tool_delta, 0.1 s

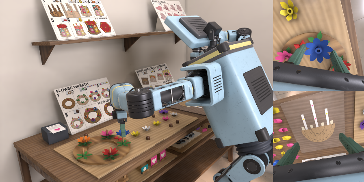R 429 315 1733, 0 100 0, -69 0 -72, 110. L -103 507 1118, 0 100 0, 14 0 -99, 68. Base. Camera 600, -2 26 97, 100 6 0

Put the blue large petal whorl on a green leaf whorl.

L500500510500500500488 B500500500
